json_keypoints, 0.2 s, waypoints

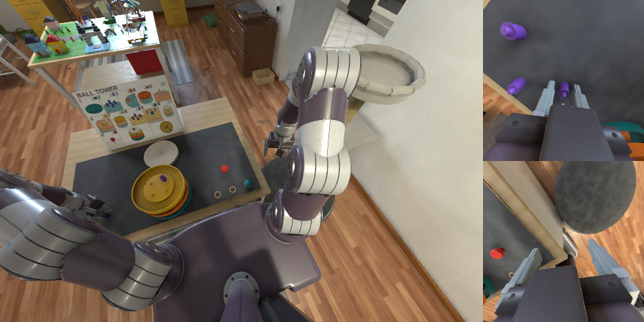R 345 -315 922, 0 0 -100, -41 -91 0, 94. L 371 473 811, 0 0 -100, 69 -72 0, 35. Base. Camera 6 -22 1569, 48 -17 -86, -34 -94 0
{"right": {"points": [345.1, -315.2, 1041.8, 368.2, -263.3, 921.7, 321.8, -367.4, 921.9]}, "left": {"points": [371.6, 474.0, 930.6, 390.5, 453.7, 810.6, 352.3, 493.2, 810.5]}, "base": [0.0, 0.0, 0.000]}

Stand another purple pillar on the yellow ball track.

{"right": {"points": [345.3, -316.4, 1041.4, 367.6, -264.0, 921.4, 322.3, -368.7, 921.5]}, "left": {"points": [372.1, 474.0, 925.1, 390.7, 453.2, 805.2, 352.7, 492.9, 805.0]}, "base": [0.4, -0.4, 0.000]}
